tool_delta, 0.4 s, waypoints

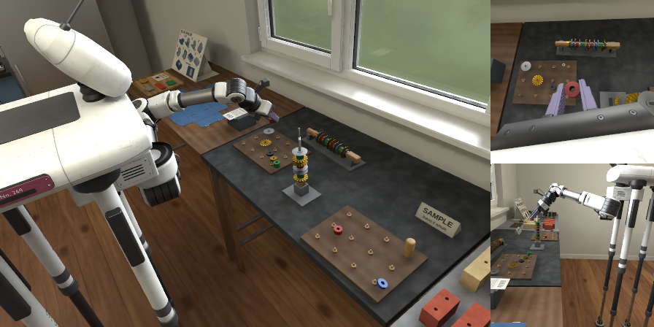R 23 640 1165, 50 76 42, 71 -9 -70, 26. Base. Camera 902, -7 58 81, 99 13 0

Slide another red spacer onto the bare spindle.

R495640426487506527496 B500500500
